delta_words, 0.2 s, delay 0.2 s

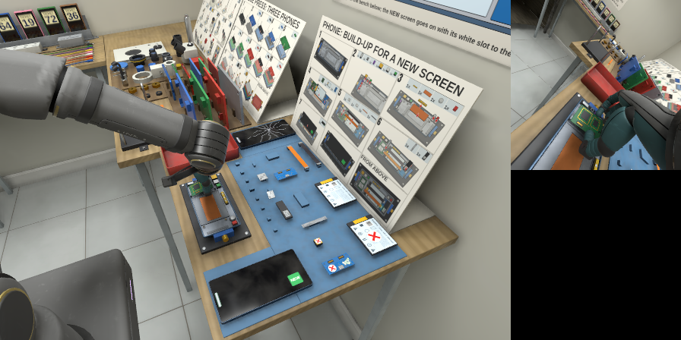R -139 481 496, 0 100 1, -34 -1 94, 18, tips 14 17 91, 14 58 92, 5 37 56. Base. Camera 508, -3 66 75, 100 5 0

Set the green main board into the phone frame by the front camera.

R down 4 away 1 tipaway 0 close 14t500503498i500494498m500500500
